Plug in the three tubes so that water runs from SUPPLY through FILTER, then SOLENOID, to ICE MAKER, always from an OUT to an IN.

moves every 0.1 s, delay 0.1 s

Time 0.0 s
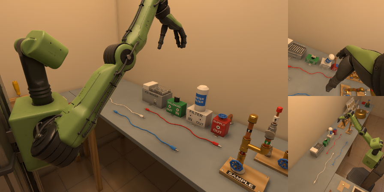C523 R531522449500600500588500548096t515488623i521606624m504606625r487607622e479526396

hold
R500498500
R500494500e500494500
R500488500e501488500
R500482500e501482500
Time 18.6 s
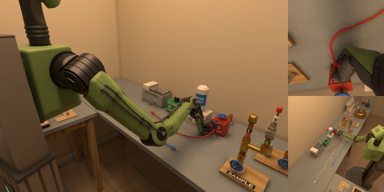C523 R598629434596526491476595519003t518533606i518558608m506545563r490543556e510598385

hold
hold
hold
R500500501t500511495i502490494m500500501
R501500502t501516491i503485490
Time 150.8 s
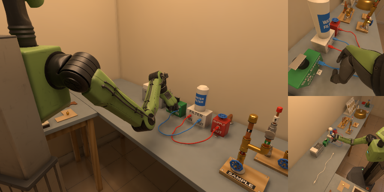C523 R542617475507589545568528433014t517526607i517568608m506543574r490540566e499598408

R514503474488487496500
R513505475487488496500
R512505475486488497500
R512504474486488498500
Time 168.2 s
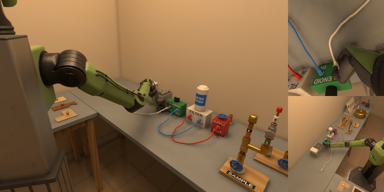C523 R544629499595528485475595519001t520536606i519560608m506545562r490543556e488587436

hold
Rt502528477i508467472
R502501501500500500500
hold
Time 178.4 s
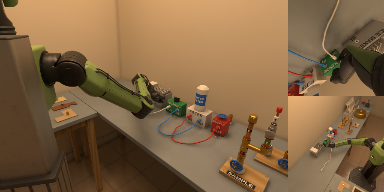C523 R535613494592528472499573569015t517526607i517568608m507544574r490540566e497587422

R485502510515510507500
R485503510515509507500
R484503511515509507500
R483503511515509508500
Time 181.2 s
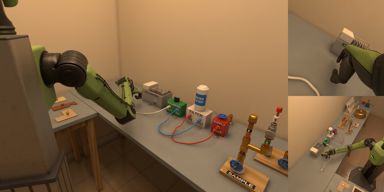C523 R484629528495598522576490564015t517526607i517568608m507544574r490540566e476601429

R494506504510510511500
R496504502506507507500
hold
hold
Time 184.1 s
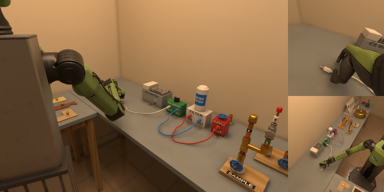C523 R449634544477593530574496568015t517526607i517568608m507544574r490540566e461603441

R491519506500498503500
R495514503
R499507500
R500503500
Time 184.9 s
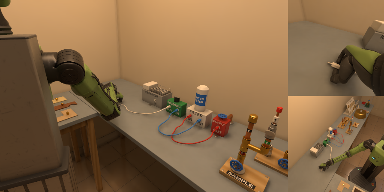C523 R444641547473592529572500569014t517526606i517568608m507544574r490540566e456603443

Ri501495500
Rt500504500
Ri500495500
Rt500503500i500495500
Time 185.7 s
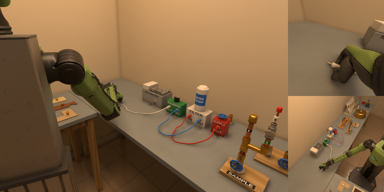C523 R444641547472592529572500569005t518531606i519559608m507544574r490540566e456603443

Rt501513493i502488492r500500497
R501500499t501514493i502487492m500500497r500500497
R501497499t501515493i503486492m500500497r500500497
R500493500500500500500t501512495i502487494m500500497r500500497
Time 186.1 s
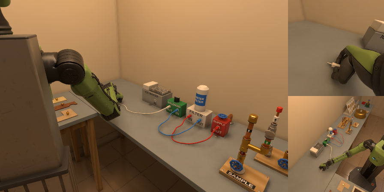C523 R444642546473592528572500569002t518533605i522558607m507544571r490540563e456604443

R500488501500500499500t501507497i497492497m500500497r500500497
R500483501501501499500t502505497i501494497m500500497r500500497
R500477500501501499500m500500497r500501497
R499474500501501499500m500500497r500501497
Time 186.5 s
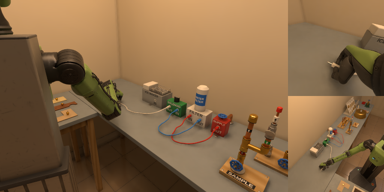C523 R445635547474592529573499568002t518534606i519558608m507544567r490540559e457603443

R499473500500501499500t500506497i501493496m500500497
R499476500500501499500t500505497m500500497r500501498
R500485500m500501498
Rr500501499
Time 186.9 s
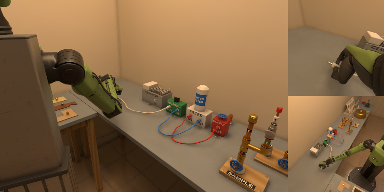C523 R445625547476592530574497567002t518534606i518558608m507544563r490542556e458601445

R500499500r500501499
hold
B500500499
B500500490
B500500474
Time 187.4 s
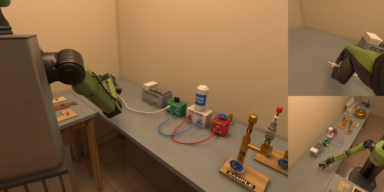C523 R445625546476592530574497567002t518534606i518558608m507545563r490543555e458601446

R502500500500500500500 B500500455
B500500442
R502500499 B500500434
B500500435
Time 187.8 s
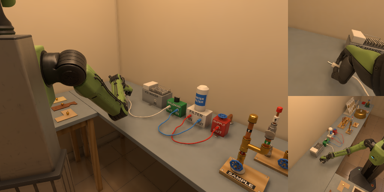C523 R474625537481592534584497554002t518534606i518558608m507545563r490543555e470601435

B500500441
R499500500 B500500453
B500500469
R499500500
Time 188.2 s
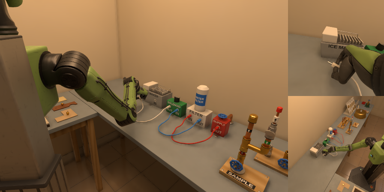C523 R496625525486592536590497543002t518534606i518558608m507545563r490543555e478601426

R498500501
hold
hold
hold
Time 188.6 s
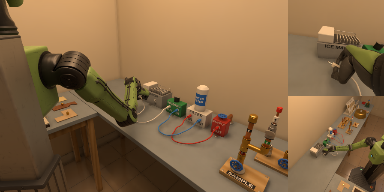C523 R497625524486592536591497542002t518534606i518558608m507545563r490543555e479601424

R500500499500501501500
R502499499499506504500
R504499498499512507500
R505499497499516509500
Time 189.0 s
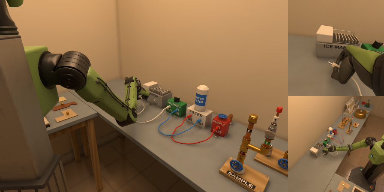C523 R497625524484592537594503534002t518534606i518558608m507545563r490543555e479600425

R505501495499517509500
R506502496499517509500
R506503496498517508500
R506502496498517508500
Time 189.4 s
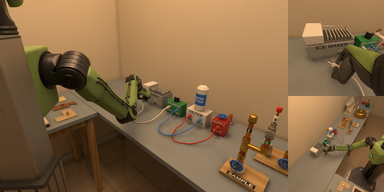C523 R500626522482590540598516510002t518534606i518558608m507545563r490543555e478598429

R506501496498517507500
R506502496499517507500
R506502496499517506500
R507502496498517506500
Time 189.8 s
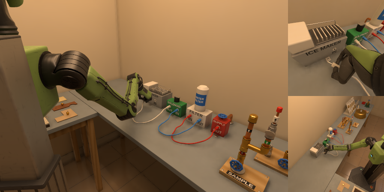C523 R502627521482589542596525488002t518534606i518558608m507545563r490543555e478597432

R507501496498518506500
R507502496498518506500
R507502497498518505500
R508501497498518505500
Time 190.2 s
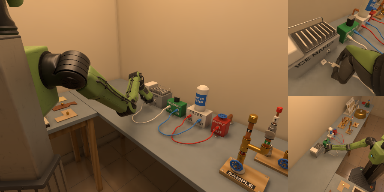C523 R505628520486589544587532463002t518534606i518558608m507545563r490543555e478594436

R510501498498518504500
R512502499498518504500
R513503501498517504500
R514504504499513503500t499504498
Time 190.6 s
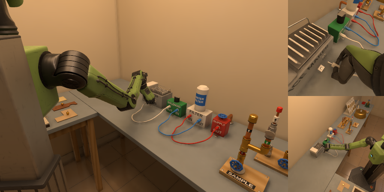C523 R509628519492589545572537441002t518534606i518558608m507545563r490543555e477589441

R513504506499508502500
R508502504
R503500501500501500500
hold
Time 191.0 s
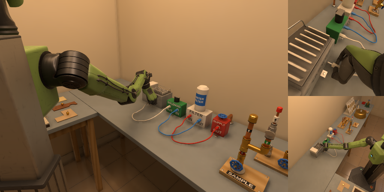C523 R514630521493589545564538434002t518534606i518558608m507545563r490543555e478583446

hold
R502500501
R503501502
R503500502
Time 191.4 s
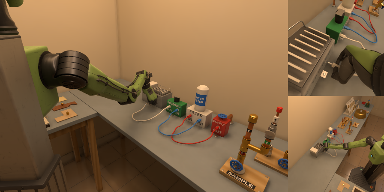C523 R514630521493589545564539434002t518534606i518558608m507545563r490543555e478583446

R502500502500500500500
R503500502
R503500503
R502499502500500500500
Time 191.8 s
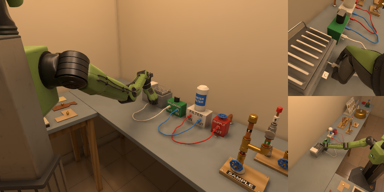C523 R515630522493589545564539434002t518534606i518558608m507545563r490543555e478582447

R501499501500500500500
hold
hold
Rt501509495i503489493m500500501r500500501
R501500501t501514492i503485490
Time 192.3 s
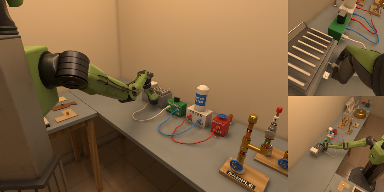C523 R516630523493589546564539434002t518534606i518558608m507545563r490543555e478581448

R502499503t502516491i503483488
R502497504501500500500t503520488i501479484m500500499
R502498504t504522485i504477481
R503499504501500500500t505525482i506475479
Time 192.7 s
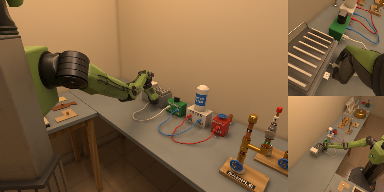C523 R516630523492589546564540434002t517534606i518558608m507545563r490543556e478580449

R503499504t505528479i507473476r500500499
R503499505t506530476i508471473
R503499504t506530476
R503499504501499500500
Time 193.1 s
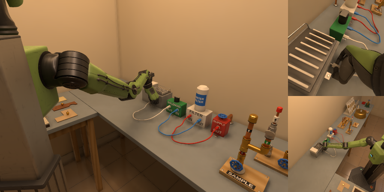C523 R517630524492588547563541434002t517535606i518558608m507545563r490543556e478578450

R504499504
R505499505501500501500
hold
hold
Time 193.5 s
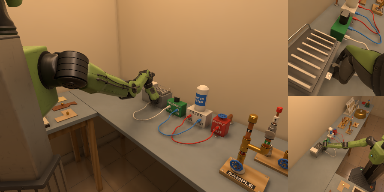C523 R518630525491588547563541434001t516536606i518559608m507545563r490543555e478577450

hold
R502500501500499499500t503516490i504481488
R500501499500500499500t500500501i500499500
R496502497503503497500t500499500i500501500
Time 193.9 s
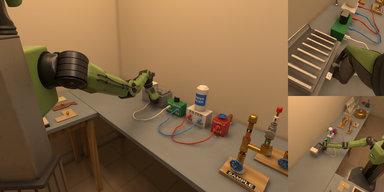C523 R518630525492588547564541435001t516536606i518559608m507545563r490543555e478578450

R491504495506506496500t500497500i499503500
R489504493504505497500t500496499i499504500
R490502493t500494501i499506500m500499503r500499503
R494501496t501495500m500499507r500499505
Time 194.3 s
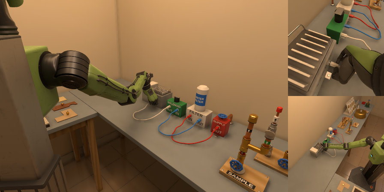C523 R516630523498585552561542433006t516533606i518562608m507545563r490543555e478584445

Rt501498500i500501499m500498507r500499506
Rt501500500i500499500m499499507r500499506
Ri500499500m499500505r500499505
Rt500504500i500496500m500501504r500499504
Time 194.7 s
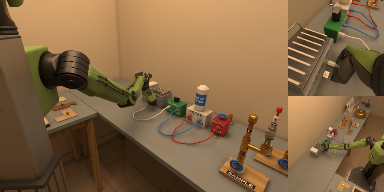C523 R514631522499585552561542433010t517528606i517565608m507543570r490541562e478586444

Rt501505500i501495500
Rt500504500
Ri500495500
Rt500501500i500495500
